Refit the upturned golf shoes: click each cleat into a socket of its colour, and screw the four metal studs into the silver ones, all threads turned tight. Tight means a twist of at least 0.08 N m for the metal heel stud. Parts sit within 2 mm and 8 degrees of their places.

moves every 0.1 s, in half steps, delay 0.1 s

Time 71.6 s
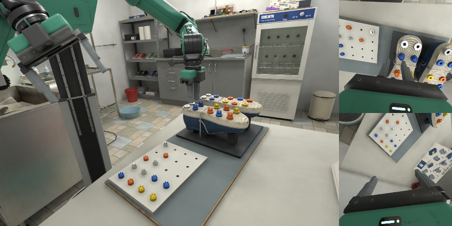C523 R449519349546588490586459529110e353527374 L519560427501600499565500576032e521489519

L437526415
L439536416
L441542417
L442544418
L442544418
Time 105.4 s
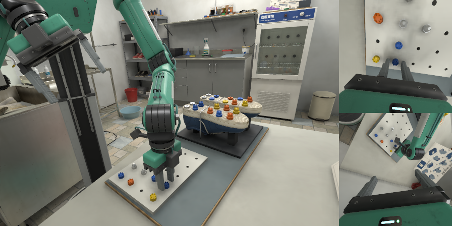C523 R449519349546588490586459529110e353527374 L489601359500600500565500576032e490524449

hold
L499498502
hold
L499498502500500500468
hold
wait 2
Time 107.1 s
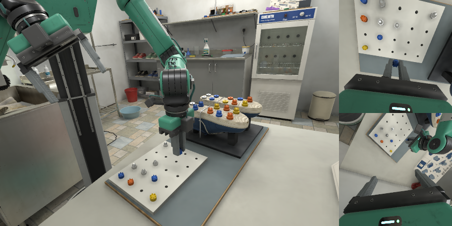C523 R449519349546588490586458529110e353527374 L503579374501600499565500576017e502520464

L564444572
L564444572
L566444573
L566446576
L566452576
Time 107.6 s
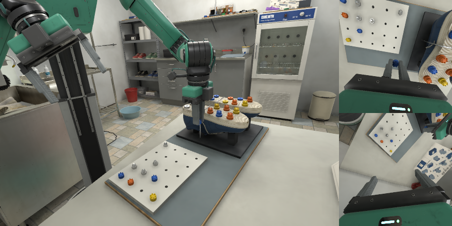C523 R449519349546588490586459529110e353527374 L521565393501600500565500576017e514511484

L567462578
L570474581e533442569
L574486583
L574494583
L574498583
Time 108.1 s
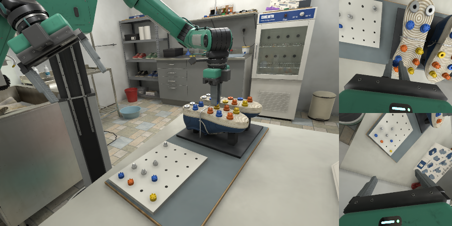C523 R449519349546588490586459529110e353527374 L539558413501600500565500576017e523497504

L572498582
L573498584
L574498585
L575498584
L572498582
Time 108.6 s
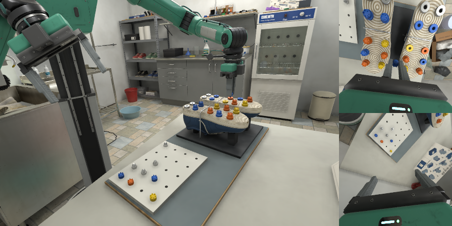C523 R449519349546588490586459529110e353527374 L561558437501600500565499576017e526481519

L568498577
L558498566
L541496548
L523496531
L509496515
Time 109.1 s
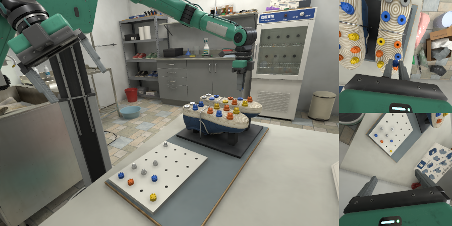C523 R450519349546588490586459529110e353527374 L577558454501600501565499576017e527472526

hold
L497498501498500499500
hold
hold
hold
hold
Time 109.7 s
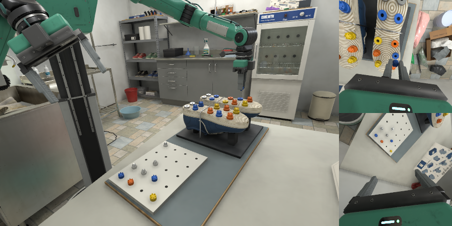C523 R449519349546588490586459529110e353527374 L578558455501600500565499576017e527471527

L496496502
hold
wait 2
L496516500
L496534500
L497538501
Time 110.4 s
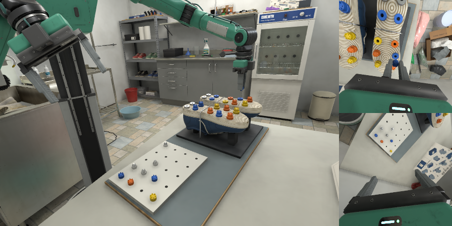C523 R449519349546588490586459529110e353527374 L578559455501600500565499576017e526472526

L497532501
L497526501
L496522502
L497524501
L497528501
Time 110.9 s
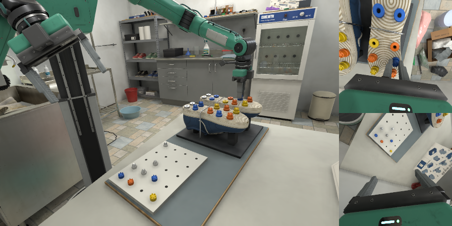C523 R449519349546588490586459529110e353527374 L578568456501600500565499576017e525478524

L497528501
hold
hold
hold
L496510502
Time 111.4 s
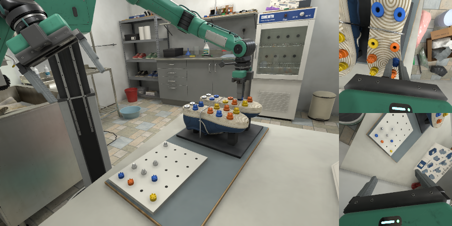C523 R449519349546588490586458529110e353526374 L578569456502600500565499576017e525480523

L496496502
L497492501
L496492500
hold
L496492500500500500500
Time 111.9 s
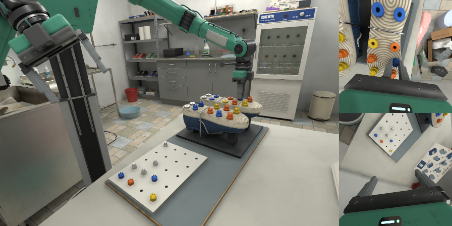C523 R450519349546588490586459529110e353527374 L578569456501600500565499576017e525479524

L496492500500500500515
hold
hold
hold
hold
L496496502
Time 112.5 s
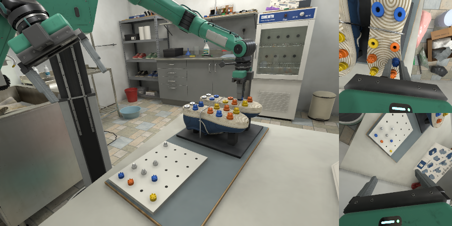C523 R450519349546588490586459529110e353527374 L578568455502600500565499576031e525478524

L498498503
L498486503
L496472500
L484462488
L467460470
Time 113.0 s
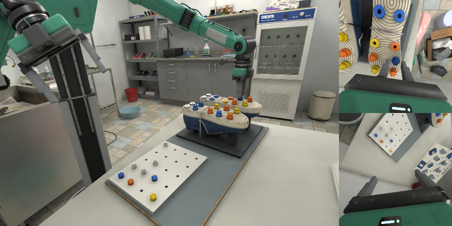C523 R450519349546588490586459529110e353527374 L578565455501600500565499576032e525476525

L445472448
L431486429
L422496420
L420498416
L420498416
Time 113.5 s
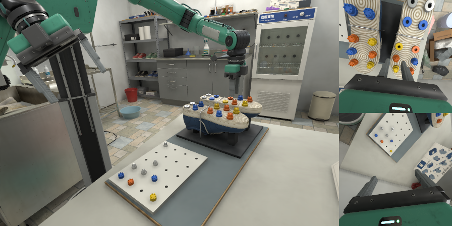C523 R449519349546588490586459529110e353527374 L564560440502600500565499576032e526479521

L421496419
L421498419
L422498417
L424500418502500501500
L421502419
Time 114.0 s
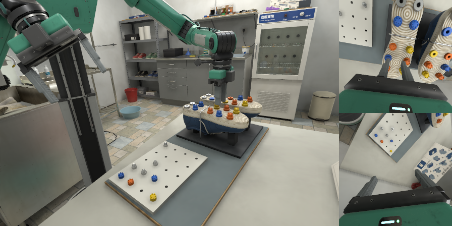C523 R449519349546588490586459529110e353527374 L543560417501600500565499576032e523494508

L422512420
L425524424
L427536425
L428542426
L428544426
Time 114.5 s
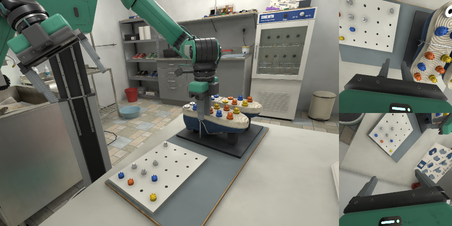C523 R449519349546588490586459529110e353527374 L523566396501600501565499576032e516509488

L430544427
L429544424
L429546424
L428544426
L428544426
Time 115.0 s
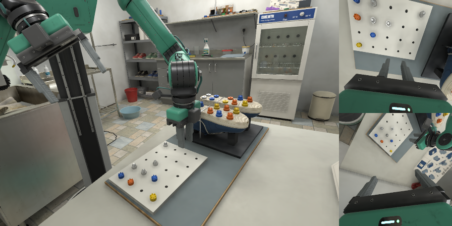C523 R449519349546588490586459529110e353527374 L507577377500600501565499576032e505519467

L428544426498500499500
L430544427
L436540433
L442536441
L459524456
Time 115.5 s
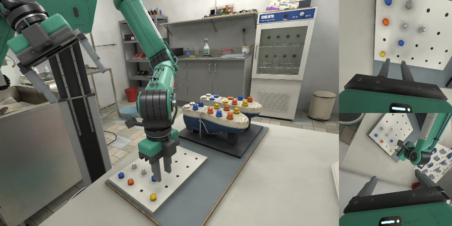C523 R449519349546588490586459529110e353527374 L486591355500600501565499576032e490523446

L472514473
L487504490
L496500500
hold
hold
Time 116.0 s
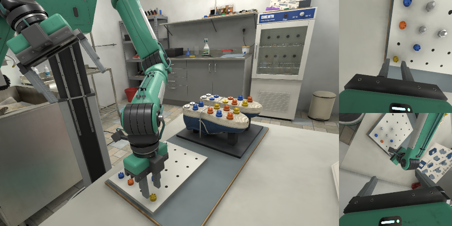C523 R449519349546588490586458529110e353527374 L480595348501600500565499576032e485523439

hold
hold
L501498503
L501500503
hold
hold
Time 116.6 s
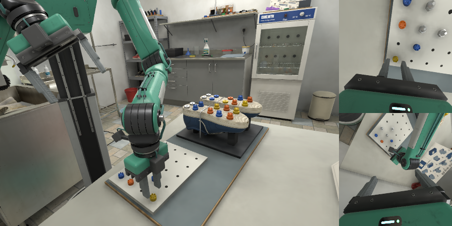C523 R449519349546588490586458529110e353527374 L480595348501600500565500576032e485523439

hold
L499514502
L499528502
L499530502
L499520502
L499510502
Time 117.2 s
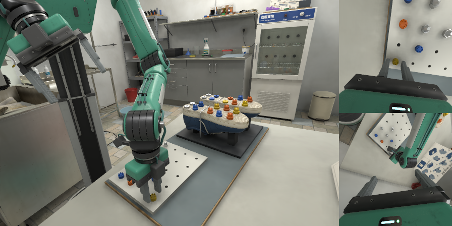C523 R449519349546588490586459529110e353527374 L480600348500600500565500576032e483523438

hold
hold
L499498502
L499498502500500500468
hold
hold
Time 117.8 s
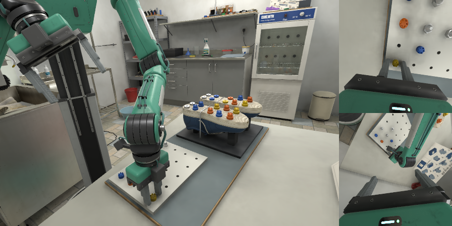C523 R449519349546588490586458529110e353527374 L480602348501600500565500576028e483523438

hold
L499496502
L499486502
L501472503
L508450514e526496516
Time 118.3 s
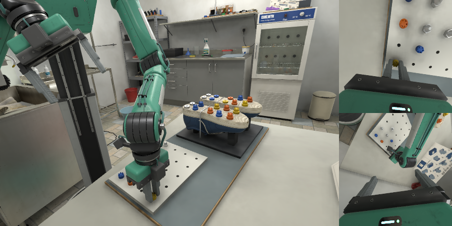C523 R449519349546588490586458529110e353527374 L480600348500600500565500576017e483523438

L518432528
L535432550
L550442568
L560448579
L560452581
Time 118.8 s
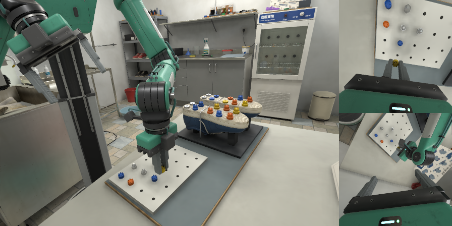C523 R449519349546588490586458529110e353527374 L489584360501600499565500576017e493523450

L560454581
L560454581
L560454579
L561452580e550466575
L560454581
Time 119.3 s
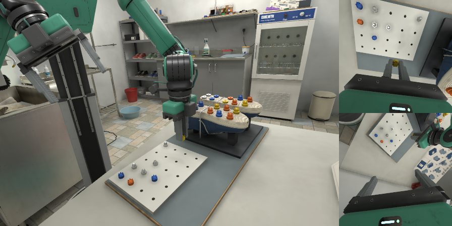C523 R449519349546588490586458529110e353527374 L506572381501600500565500576017e506519472

L559454580
L559454580
L560456581
L562466583
L564476584500500500500
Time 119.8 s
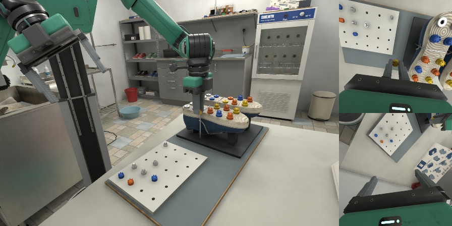C523 R449519349546588490586459529110e353527374 L523560403501600500565500576017e517507493

L563486585
L564492586
L564496586
L566498587
L565500589
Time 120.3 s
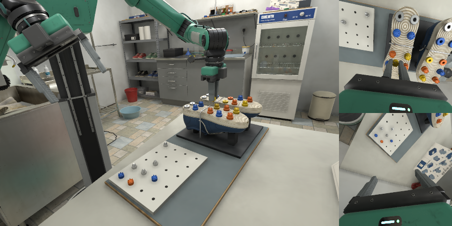C523 R449519349546588490586459529110e353527374 L539557424501600500565500576017e523490514

L564498586
L559498580
L552498569
L535498550
L521496531
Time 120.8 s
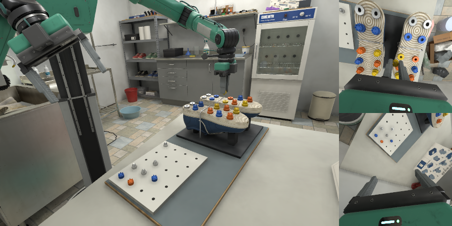C523 R449519349546588490586459529110e353527374 L557558447501600500565500576017e524473528

L508496514
L501498505
hold
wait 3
L495496501
hold
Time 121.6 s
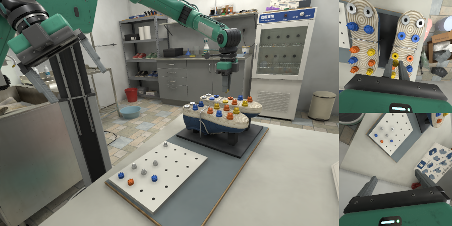C523 R449519349546588490586459529110e353527374 L559558450501600500565499576017e524471530

hold
hold
L497516501
L496534500
L496538500
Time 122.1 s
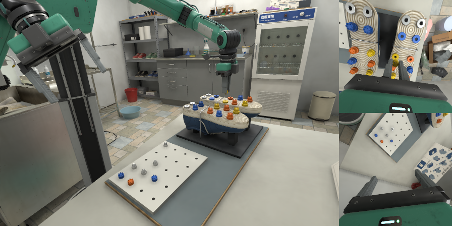C523 R449519349546588490586459529110e353527374 L559560450501600500565499576017e524472530

L497532501
L497526501
L497522501
L497524501
L497530501
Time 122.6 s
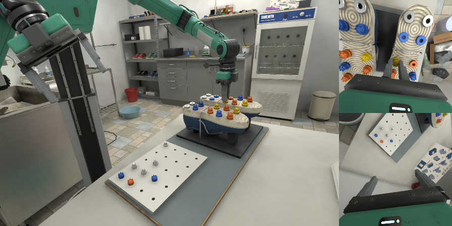C523 R449519349546588490586459529110e353526374 L559568450501600500565499576017e522478528

L497528501
L497528501
hold
hold
L496510502
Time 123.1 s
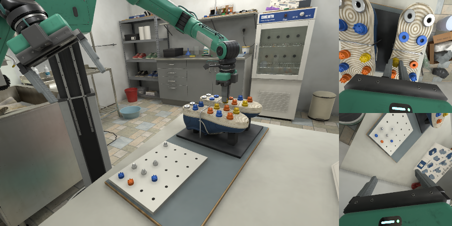C523 R449519349546588490586458529110e353526374 L559569450502600501566498576017e522479527

L496498502
L496496500
L496494500
hold
hold
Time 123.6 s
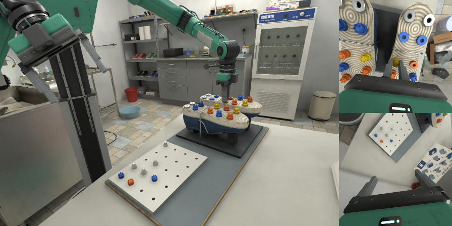C523 R450519349546588490586459529110e353527374 L559569450501600501565499576017e522479527

L496494500500500500515
hold
hold
hold
hold
L499486502
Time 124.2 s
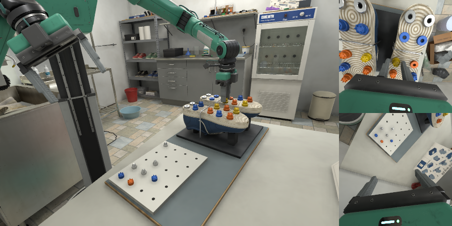C523 R449519349546588490586459529110e353527374 L559568449501600500566499576032e522478528

L496472500
L485460491
L467458477
L443470458
L424486440
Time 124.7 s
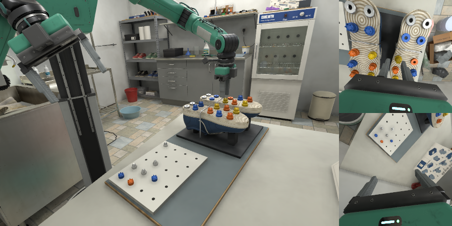C523 R449519349546588490586459529110e353527374 L556561447501600500565499576032e524475528

L416496430
L416498427
L415498429
L413498428
L413500431
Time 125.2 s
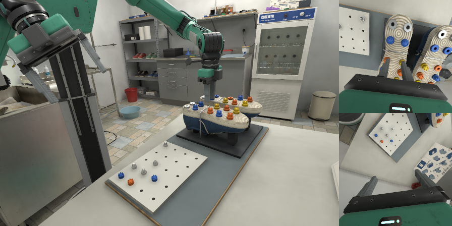C523 R449519349546588490586459529110e353527374 L535560429501600500565499576032e522488519

L415506429
L415518429
L416528430
L420538435
L422542436
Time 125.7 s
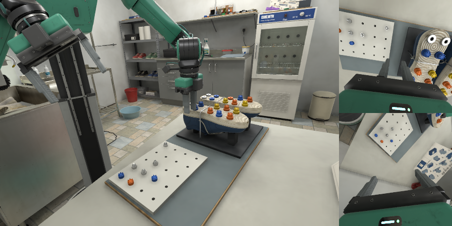C523 R449519349546588490586459529110e353527374 L512564409501600500565499576032e515506502

L422544436
L420544435
L421544433
L423544434
L422544436
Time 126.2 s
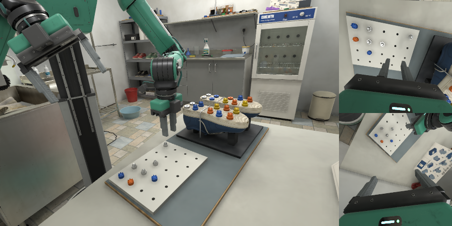C523 R449519349546588490586459529110e353527374 L492576391501600500565500576032e502520483

L422542436
L420542435
L422542436
L429540440
L438536448
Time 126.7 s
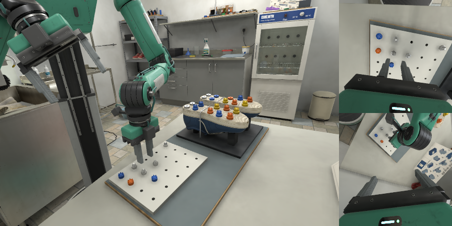C523 R449519349546588490586459529110e353527374 L471589373500600500565500576032e487528464

L455524463
L470514480
L489504491
L497500498
hold
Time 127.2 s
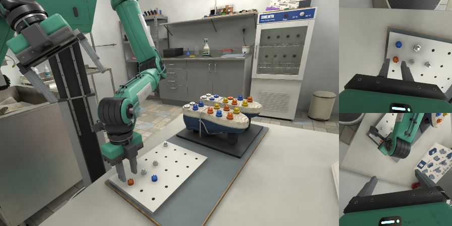C523 R449519349546588490586458529110e353527374 L461595364500600500565500576032e479530454

hold
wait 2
L501498503
hold
L502498501
hold
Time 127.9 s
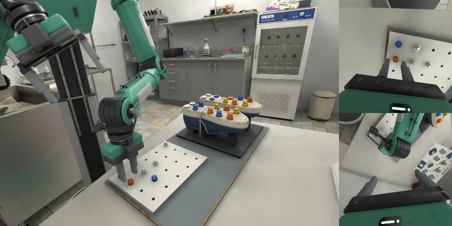C523 R449519349546588490586458529110e353527374 L461595364500600500565500576032e479530455

hold
hold
L499514502
L499528502
L498530503
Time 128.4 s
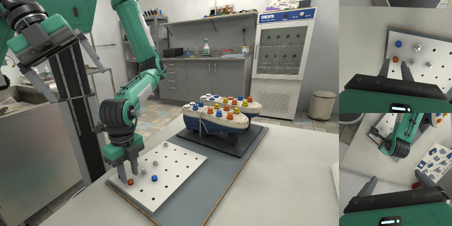C523 R449519349546588490586458529110e353527374 L461597364500600500565500576032e479530454

L499522502
L497512501
hold
hold
hold
L499498502500500500468
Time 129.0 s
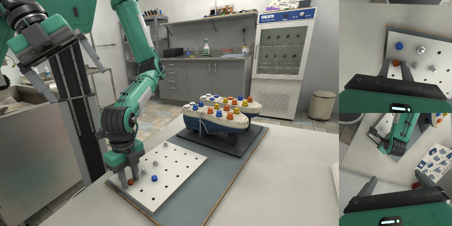C523 R449519349546588490586458529110e353527374 L461602364500600500565500576032e477530454

hold
hold
hold
L499490502
L499478502
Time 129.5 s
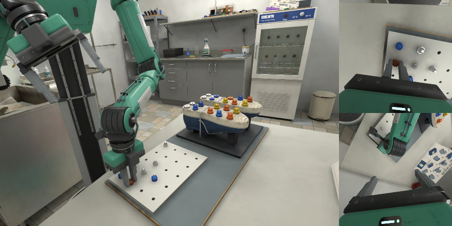C523 R449519349546588490586458529110e353527374 L461601364500600500565500576017e478530454

L505460508e519496507
L516438517
L536430534
L556436553
L570446566
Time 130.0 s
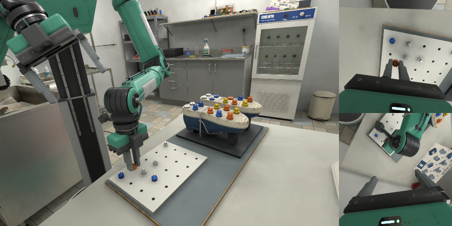C523 R449519349546588490586458529110e353527374 L466588369500600499565500576017e483529459

L575452569
L576454572
L577454570
L575454569e558464566
L575452569
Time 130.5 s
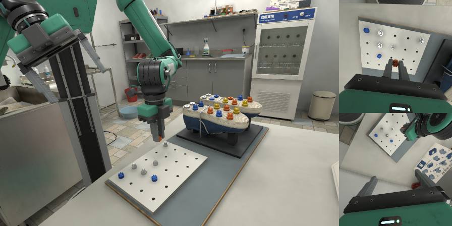C523 R449519349546588490586458529110e353527374 L487575388500600499565500576017e498524477

L573454568
L574454571
L573454568
L575456569
L576462572
